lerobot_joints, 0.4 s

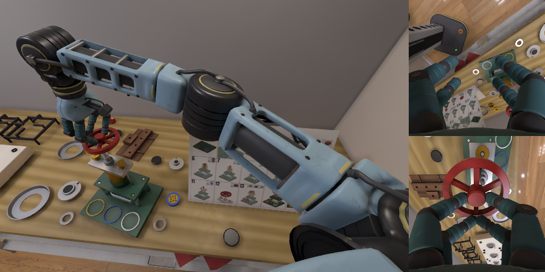R joints 94 -8 -76 42 -98 96 98, 567 60 320, 7 8 -99, -67 74 1, 20, tips 19 -18 130, 19 18 131, -19 6 126, -19 -7 126. L joints 116 70 -75 129 -56 113 87, 303 240 424, 0 0 -100, 94 33 0, 49, tips 19 33 131, 19 -33 131, -19 -33 131, -19 33 131. Torso joints 789. Base. Head -29 46. Camera 125 -39 665, 61 -33 -72, -48 -88 0
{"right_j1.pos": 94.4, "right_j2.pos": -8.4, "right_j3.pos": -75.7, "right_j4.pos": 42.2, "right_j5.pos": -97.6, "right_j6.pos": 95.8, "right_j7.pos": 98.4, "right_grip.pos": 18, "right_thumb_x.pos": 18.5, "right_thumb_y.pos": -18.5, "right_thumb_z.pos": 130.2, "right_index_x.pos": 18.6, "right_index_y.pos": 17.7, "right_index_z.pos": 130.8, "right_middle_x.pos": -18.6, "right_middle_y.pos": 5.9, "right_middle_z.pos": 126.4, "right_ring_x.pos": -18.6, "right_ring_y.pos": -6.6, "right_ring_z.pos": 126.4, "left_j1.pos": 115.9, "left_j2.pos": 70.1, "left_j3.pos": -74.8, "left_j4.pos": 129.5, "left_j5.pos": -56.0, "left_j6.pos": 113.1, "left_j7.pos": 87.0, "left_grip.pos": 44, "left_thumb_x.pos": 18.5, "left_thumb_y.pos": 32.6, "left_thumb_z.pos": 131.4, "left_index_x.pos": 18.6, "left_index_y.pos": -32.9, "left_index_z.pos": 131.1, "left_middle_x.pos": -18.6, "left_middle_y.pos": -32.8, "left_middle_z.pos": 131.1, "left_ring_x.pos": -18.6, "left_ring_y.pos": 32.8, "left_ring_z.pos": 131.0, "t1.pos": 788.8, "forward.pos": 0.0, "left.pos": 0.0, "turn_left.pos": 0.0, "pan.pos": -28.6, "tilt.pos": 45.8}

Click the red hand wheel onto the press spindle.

{"right_j1.pos": 93.3, "right_j2.pos": -15.0, "right_j3.pos": -77.0, "right_j4.pos": 32.2, "right_j5.pos": -98.6, "right_j6.pos": 92.1, "right_j7.pos": 93.5, "right_grip.pos": 4, "right_thumb_x.pos": 18.5, "right_thumb_y.pos": -7.4, "right_thumb_z.pos": 126.2, "right_index_x.pos": 18.6, "right_index_y.pos": -1.9, "right_index_z.pos": 122.7, "right_middle_x.pos": -18.6, "right_middle_y.pos": 1.0, "right_middle_z.pos": 123.7, "right_ring_x.pos": -18.6, "right_ring_y.pos": -2.6, "right_ring_z.pos": 124.4, "left_j1.pos": 115.9, "left_j2.pos": 69.7, "left_j3.pos": -74.9, "left_j4.pos": 129.5, "left_j5.pos": -55.9, "left_j6.pos": 113.0, "left_j7.pos": 87.4, "left_grip.pos": 45, "left_thumb_x.pos": 18.5, "left_thumb_y.pos": 32.7, "left_thumb_z.pos": 131.4, "left_index_x.pos": 18.6, "left_index_y.pos": -32.6, "left_index_z.pos": 131.1, "left_middle_x.pos": -18.6, "left_middle_y.pos": -33.0, "left_middle_z.pos": 131.1, "left_ring_x.pos": -18.6, "left_ring_y.pos": 32.7, "left_ring_z.pos": 131.3, "t1.pos": 788.9, "forward.pos": 0.0, "left.pos": 0.1, "turn_left.pos": 0.0, "pan.pos": -28.5, "tilt.pos": 45.8}
